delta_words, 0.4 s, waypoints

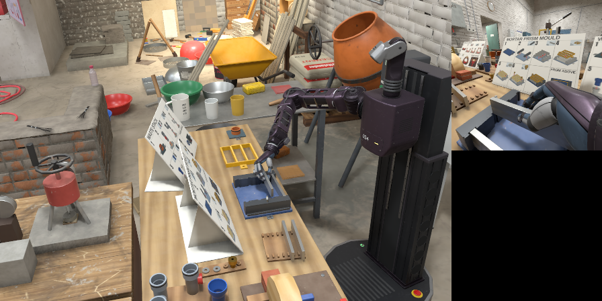R 109 940 1471, 11 73 -67, -93 -17 -33, 3, tips 14 31 104, 18 48 106, 2 46 105, -10 43 102, -22 42 91. Base. Camera 1031, -3 48 88, 100 6 0

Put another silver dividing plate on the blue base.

R right 1 down 7 near 2 tipaway 1 close 3t503541471i498471483m502490495r501494497l500500500
